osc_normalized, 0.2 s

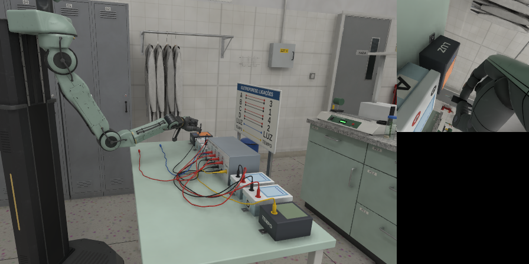R 586 562 125, 85 44 -30, -45 89 3, 0, tips 23 43 128, 26 66 131, 9 54 75, -13 52 67. Base. Camera 874 -1022 528, -18 95 -25, 98 20 3

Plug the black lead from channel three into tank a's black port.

[0.002, 0.002, -0.003, 0.000, 0.000, 0.000, 0.99, 0.000, 0.000, 0.000, 0.000, 0.000, 0.000, 0.000, 0.000, 0.000, 0.000, 0.000, 0.000, 0.000, 0.000, 0.000]
